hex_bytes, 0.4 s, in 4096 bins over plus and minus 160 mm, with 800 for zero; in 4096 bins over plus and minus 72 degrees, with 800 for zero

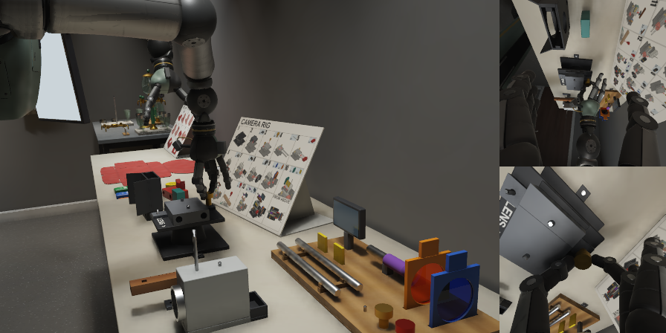R -124 306 1137, -1 100 0, 38 1 93, 22, tips 0 -21 145, 23 89 140, 0 19 146, -23 78 145. L -237 127 1346, 16 88 -45, 94 1 35, 126, tips 0 76 145, 23 -74 147, 0 -74 147, -23 -74 147. Base. Camera 406, -1 21 98, 100 5 0

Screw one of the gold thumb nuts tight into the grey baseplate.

7FD7FC80A7FF7FFC22F14800800800800800800800800800800800800800800800800800800000800800800800800800800800800800800800800800800
